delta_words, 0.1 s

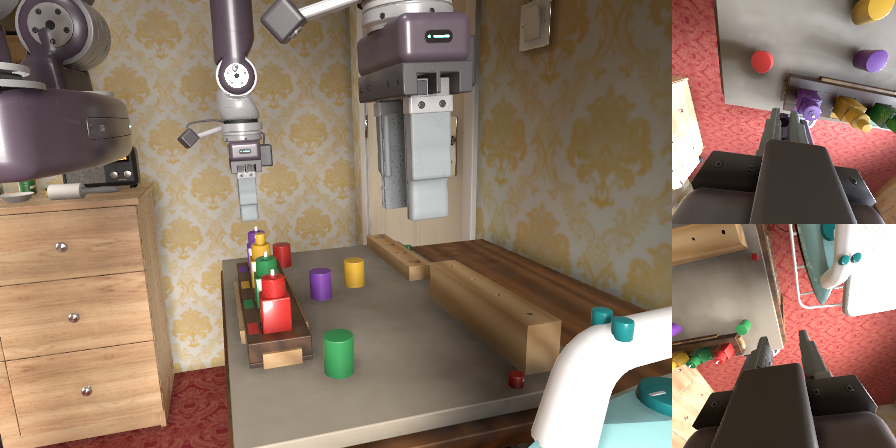R 56 62 360, 2 100 -1, 25 -1 -97, 42. L -156 155 804, 1 100 0, 24 0 -97, 14. Base. Camera 291, -1 22 98, 100 4 0

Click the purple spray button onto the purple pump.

R down 1 L right 14 up 21 near 28 tipaway 0 close 14 B500500500
